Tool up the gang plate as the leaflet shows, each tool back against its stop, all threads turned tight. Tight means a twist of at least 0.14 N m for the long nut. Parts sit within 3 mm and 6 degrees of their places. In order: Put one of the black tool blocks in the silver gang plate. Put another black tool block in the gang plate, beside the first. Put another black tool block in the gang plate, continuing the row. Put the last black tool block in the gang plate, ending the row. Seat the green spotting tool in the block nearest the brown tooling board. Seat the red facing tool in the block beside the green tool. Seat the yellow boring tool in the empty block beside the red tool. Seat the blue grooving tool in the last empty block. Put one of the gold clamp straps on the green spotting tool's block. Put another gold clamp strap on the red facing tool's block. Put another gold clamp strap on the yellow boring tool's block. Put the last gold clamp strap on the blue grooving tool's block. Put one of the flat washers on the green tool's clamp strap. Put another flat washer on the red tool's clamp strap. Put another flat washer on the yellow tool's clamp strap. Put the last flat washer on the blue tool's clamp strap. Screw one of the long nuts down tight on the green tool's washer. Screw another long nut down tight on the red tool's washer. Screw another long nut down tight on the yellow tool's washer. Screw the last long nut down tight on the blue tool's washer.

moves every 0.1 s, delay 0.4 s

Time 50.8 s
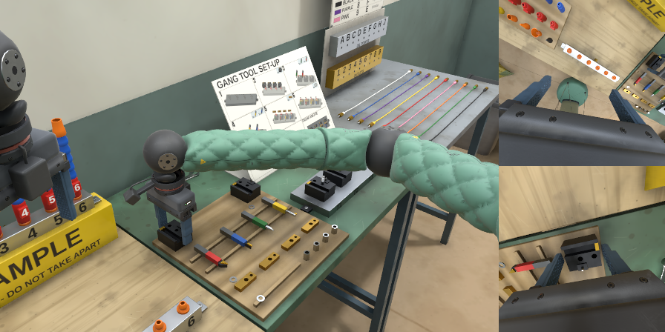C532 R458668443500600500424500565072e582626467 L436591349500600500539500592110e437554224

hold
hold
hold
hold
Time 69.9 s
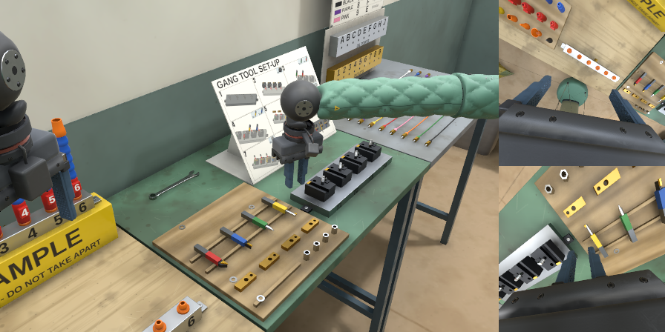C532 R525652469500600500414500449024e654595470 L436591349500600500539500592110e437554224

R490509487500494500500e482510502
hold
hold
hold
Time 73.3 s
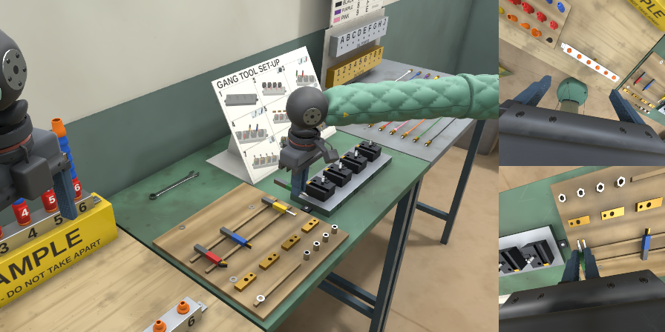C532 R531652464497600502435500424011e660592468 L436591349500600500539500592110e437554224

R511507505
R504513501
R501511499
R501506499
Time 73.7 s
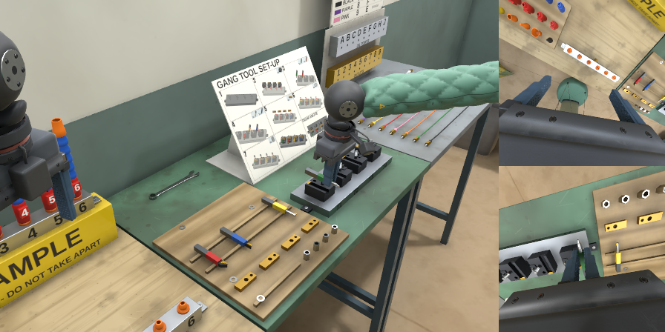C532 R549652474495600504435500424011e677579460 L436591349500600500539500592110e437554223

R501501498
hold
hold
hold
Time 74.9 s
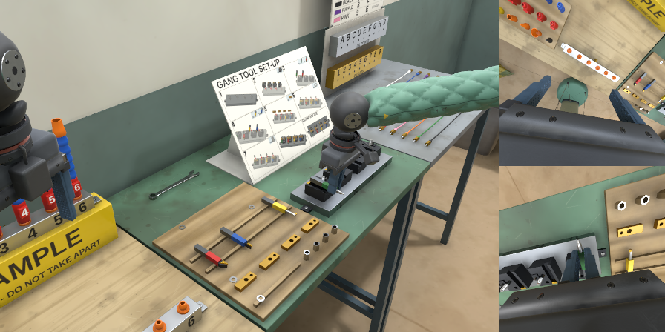C532 R552660476495600504435500424011e679579459 L436591349500600500539500592110e437554224

R501499500
R502499500
R502499500
R501500499
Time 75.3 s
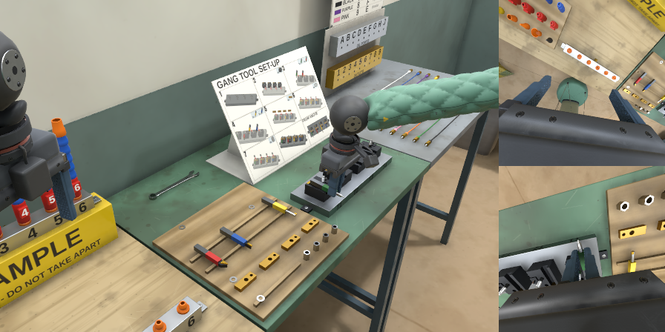C532 R553661476495600504435500424011e679579459 L436591349500600500539500592110e437554224

R500500499500500499500
R500500498499500498500
R499500498497500497500
R499500498497500497500
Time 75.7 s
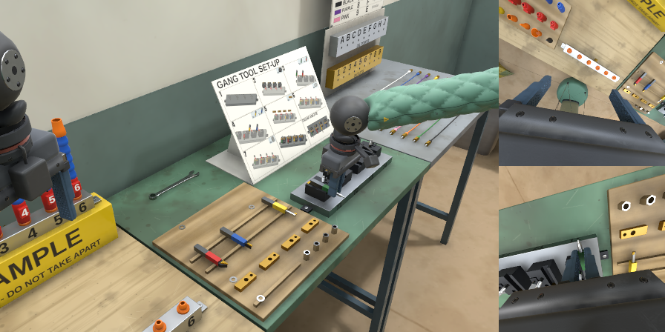C532 R553662476495600504435500424011e679578459 L436591349500600500539500592110e437554224

R499499499498500498500
R498498500499500499500
R498498500
R498498500
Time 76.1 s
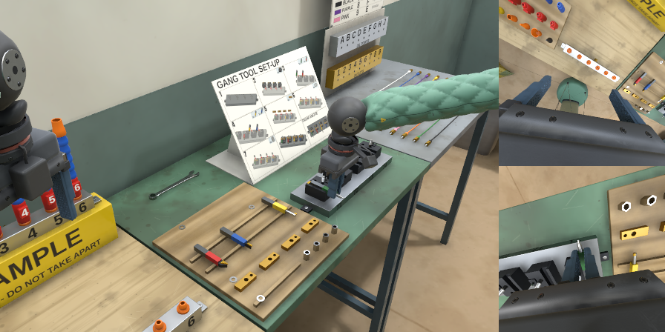C532 R553663476498600502435500424011e677580460 L436591349500600500539500592110e437554224

hold
hold
hold
R499499500500500500510
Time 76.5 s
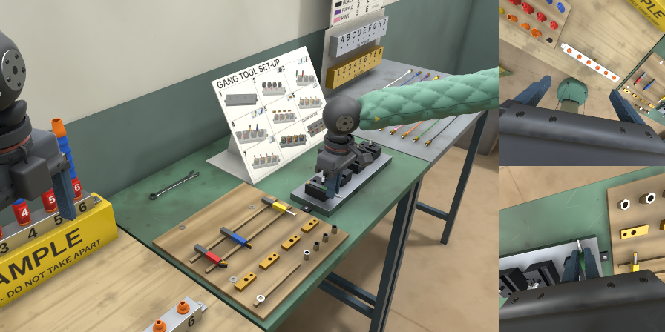C532 R552663476500600500435500424011e675581461 L436591349500600500539500592110e437554224

R499499500500500500509
hold
R500499500
R501496499
R502491498
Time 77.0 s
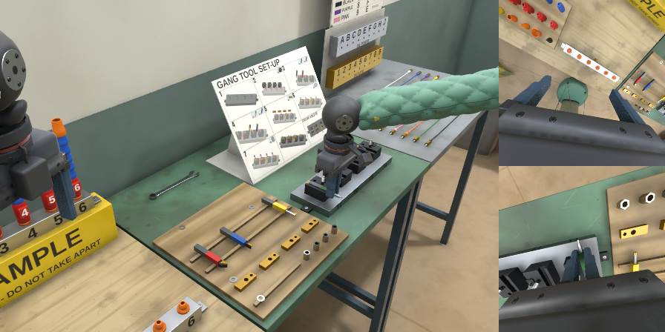C532 R552663476500600499434500424011e675581461 L436591349500600500539500592110e437554224

R501487498
R499484497500501500500
R494486494500508500500
R487491489500517500500
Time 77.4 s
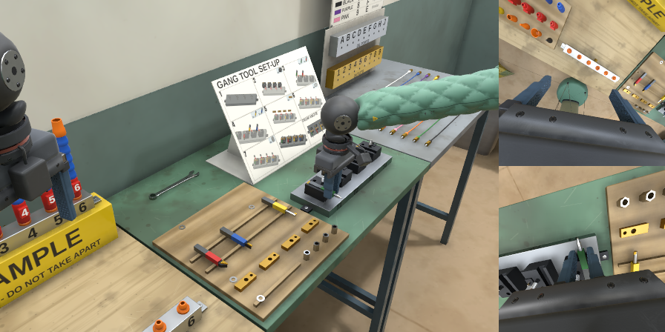C532 R551663477500600499435500424020e675581461 L436591349500600500539500592110e437554224

R479497482500528500504
R473498477501536500500
R468498473501542500500
R467498472500544500500
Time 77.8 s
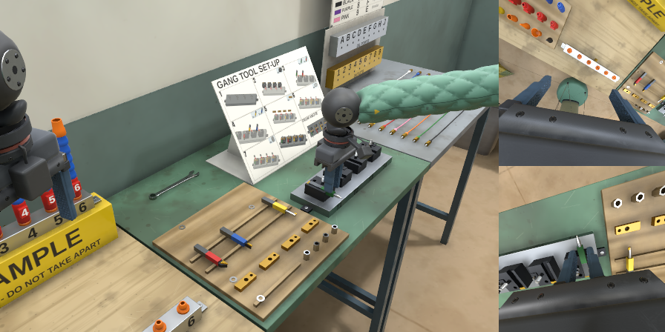C532 R550658476500600499431500427020e675581461 L436591349500600500539500592110e437554224

R467498472500545501500
R468498472500545500500
R468498472500545500500
R467498472500544500500
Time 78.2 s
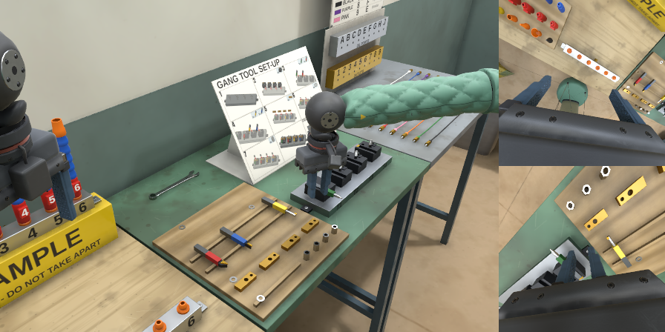C532 R539657467500600500405500469024e665588466 L436591349500600500539500592110e437554224

R467499472500545500500e455525508
R467499472500545500500e455522507
R468498472501544501500
R467498471501545501500
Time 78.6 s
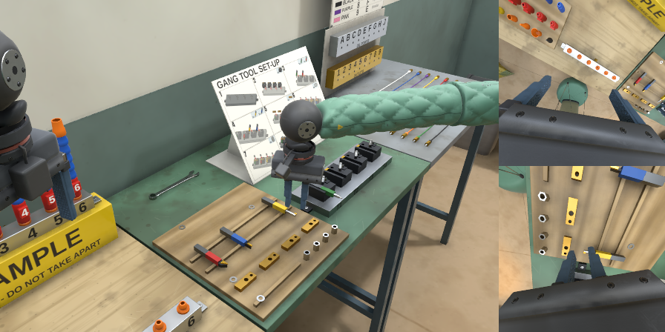C532 R525657456500600500406500534024e651598471 L436591349500600500539500592110e437554224

R467498472500545500500
R467499472500546500500
R467499472500545500500
R467498472500545500500
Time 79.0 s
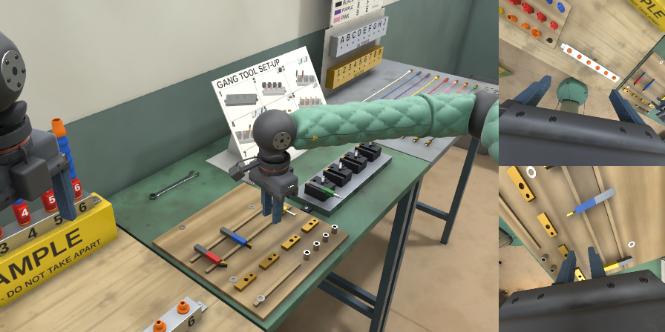C532 R511658444500600500446500584024e634607473 L436591349500600500539500592110e437554224

R470500474500542500500e456517495
R473503477501537500500
R480505482501528500500
R489505488500516501500
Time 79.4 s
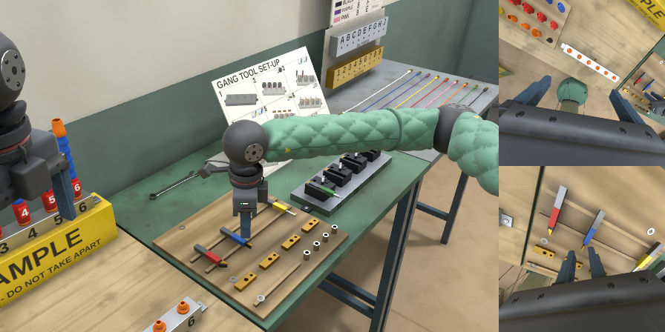C532 R496658433500600500510500599024e615616473 L436591349500600500539500592110e437554224

R496503495500507501500
hold
R500499499500501500500
R500498499
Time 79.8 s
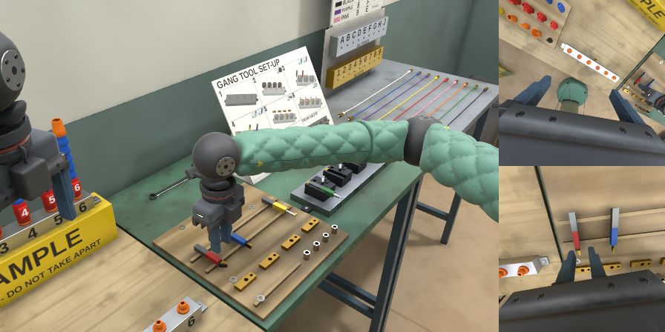C532 R485659424501600500560499580024e600622471 L436591349500600500539500592110e437554224

hold
R501501498
R501508499
R501513499
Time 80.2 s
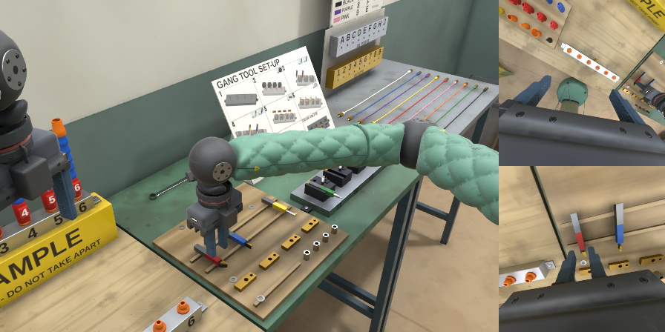C532 R483660423500600500565500576024e598623471 L436591349500600500539500592110e437554224

R501515499
R500514499
R500510499
R501504498
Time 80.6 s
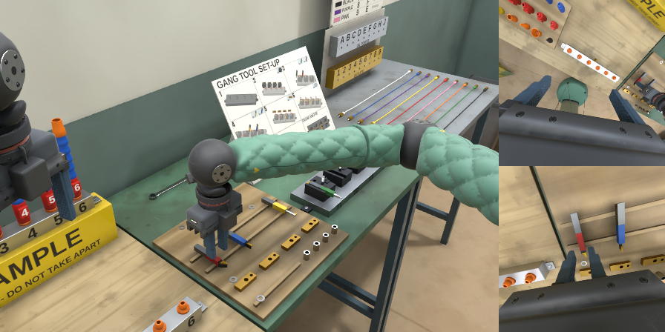C532 R483662422500600500565500576024e599624471 L436591349500600500539500592110e437554224

R501500498
hold
R500498499500500500483
hold
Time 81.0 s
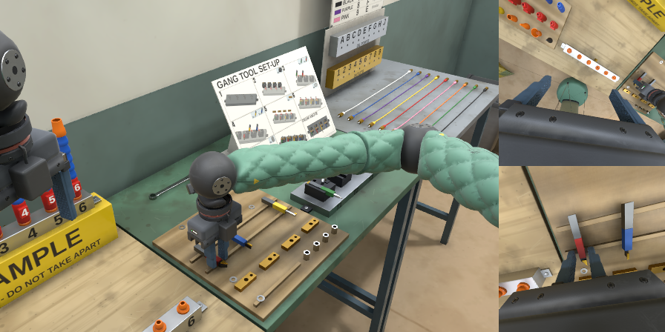C532 R483669423500600500565500576024e599626470 L436591349500600500539500592110e437554224

hold
R501498499
hold
hold
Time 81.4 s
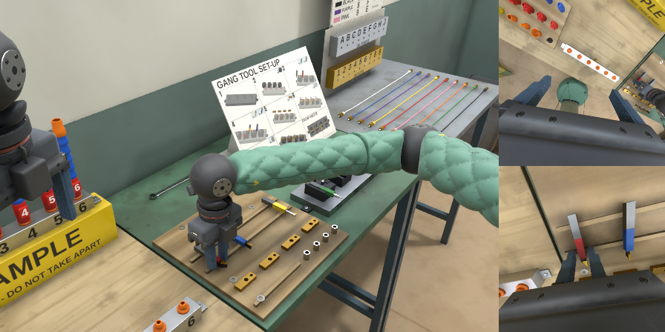C532 R483669422500600500565500576024e599626470 L436591349500600500539500592110e437554224

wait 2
R501493499
R501486499
R503473501
R507463504
R518462514501500501500
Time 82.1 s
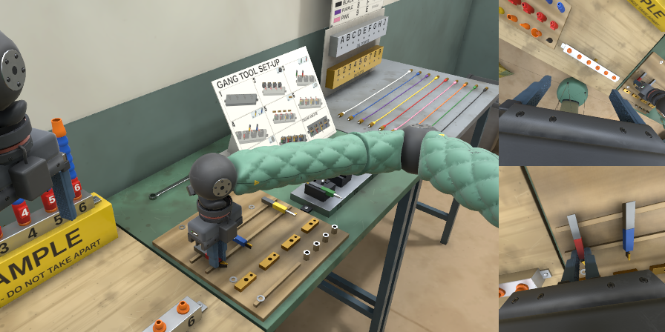C532 R483669422500600500565500576011e599626470 L436591349500600500539500592110e437554224

R529471523
R540483532
R545493535501500500500
R548497538501500501500
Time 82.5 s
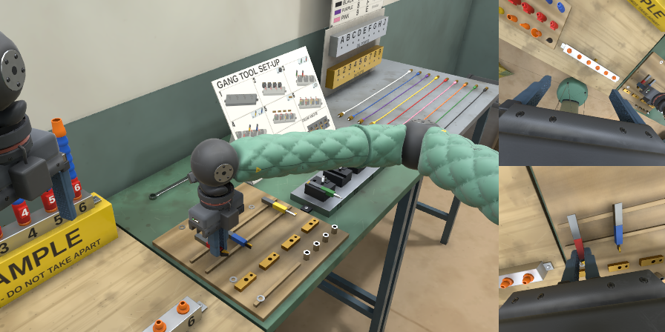C532 R485659424500600500565500576011e600623471 L436591349500600500539500592110e437554224

R548498539
R547498538501500501500
R547498538
R547497538
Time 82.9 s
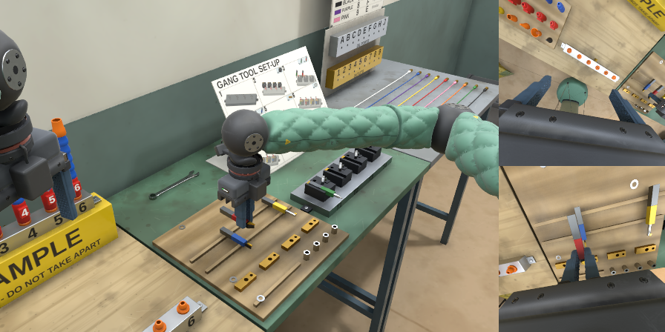C532 R500652436499600501565500576011e620614474 L436591349500600500539500592110e437554224

R548498539501500500500
R548498539501500501500
R547498538501500501500
R547497537501500501500e539472482
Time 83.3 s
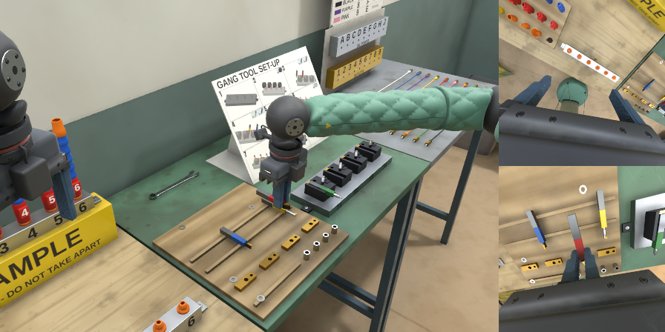C532 R520652453497600502565500576011e647601471 L436591349500600500539500592110e437554224

R548498538501500501500e536474481
R545498537501500501500e529480483
R544497535
R535499527502500500500
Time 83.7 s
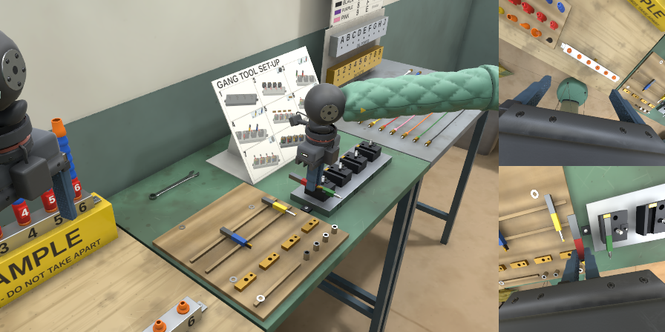C532 R540652470496600503565500576011e669585464 L436591349500600500539500592110e437554224

R523501518
R512507508501500500500
R504511502
R501510500
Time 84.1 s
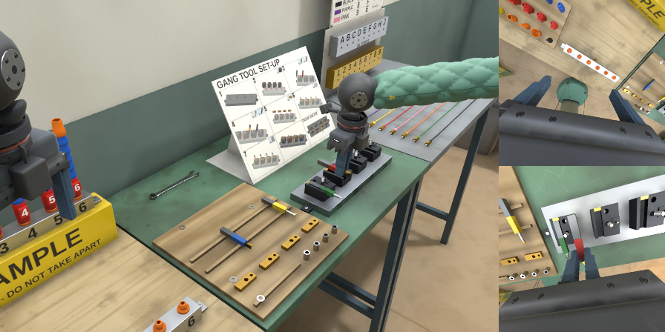C532 R560652486495600504565500576011e684573455 L436591349500600500539500592110e437554224

R500507499
hold
R501499498
hold
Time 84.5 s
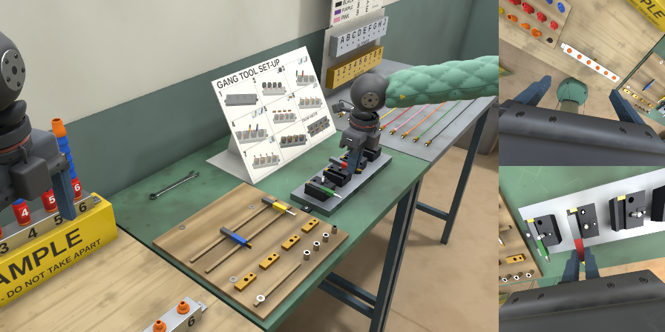C532 R566655491495600505565500576011e687570453 L436591349500600500539500592110e437554224

hold
R500502499
R500505499
R500506498
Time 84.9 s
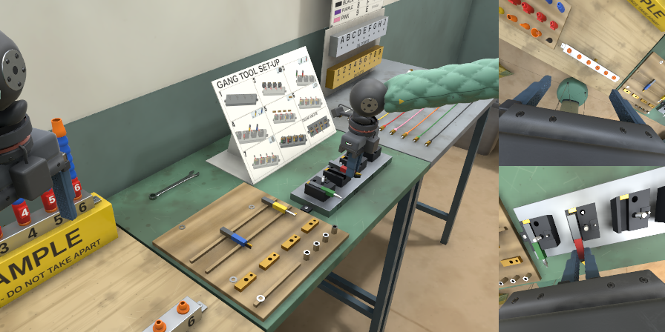C532 R566658492495600505565499576011e687570453 L436591349500600500539500592110e437554224

R501505498
R501503499
R501501499
R501500499
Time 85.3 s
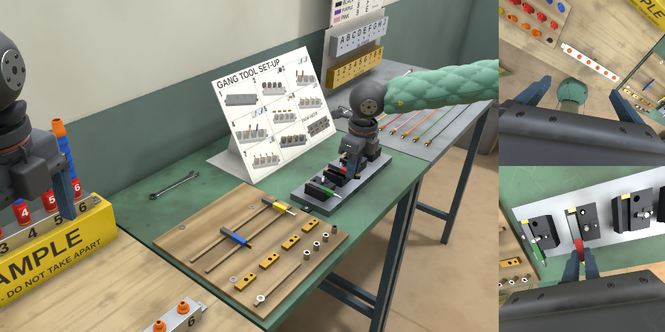C532 R566659492495600505565499576011e686571453 L436591349500600500539500592110e437554224

R501500500
R502501500
R502501500
hold
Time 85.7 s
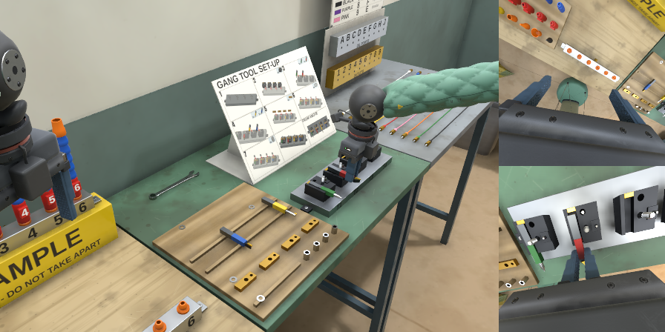C532 R566661492495600505565500576011e686571453 L436591349500600500539500592110e437554224

R501498499
R501499499499500499500
R500500498498500498500
R499501498498500497500
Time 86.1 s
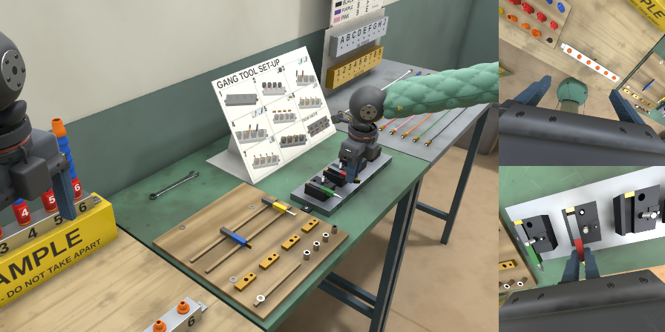C532 R567662492495600505565500576011e686571453 L436591349500600500539500592110e437554224

R499500498498500497500
R499498500498500498500
R498498500499500499500
R498498500
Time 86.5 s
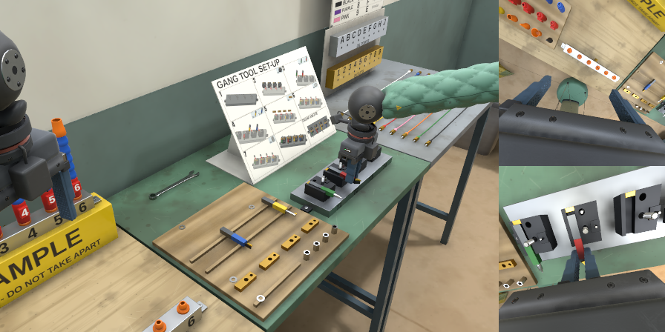C532 R567663492496600503565500576011e685571454 L436591349500600500539500592110e437554224

R498498500
R499498500500500500500
hold
hold
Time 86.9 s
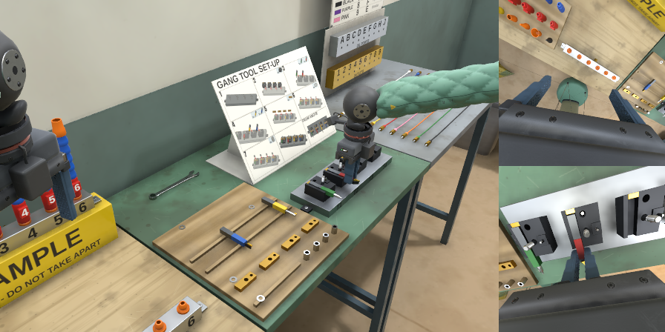C532 R566663492500600500565500576011e683573456 L436591349500600500539500592110e437554224

R499499500500500500510
R499499500500500500509
hold
hold
R501495499
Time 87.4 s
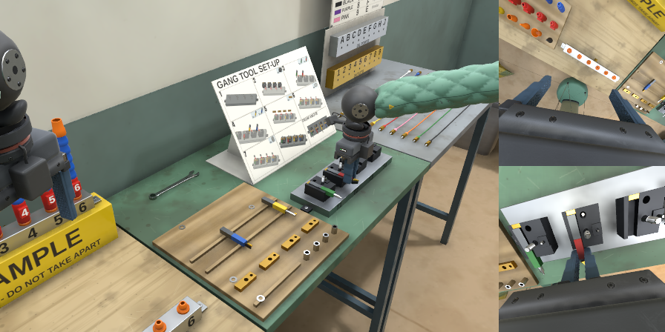C532 R566663492500600500565500576011e682574456 L436591349500600500539500592110e437554224

R502490498
R500481497
R496472496
R486472490500500500504
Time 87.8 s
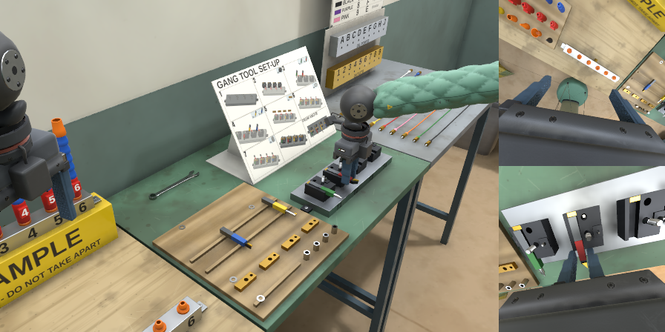C532 R565664493501600500565500576020e682574457 L436591349500600500539500592110e437554224

R472482482
R459492475
R450497470
R446499467
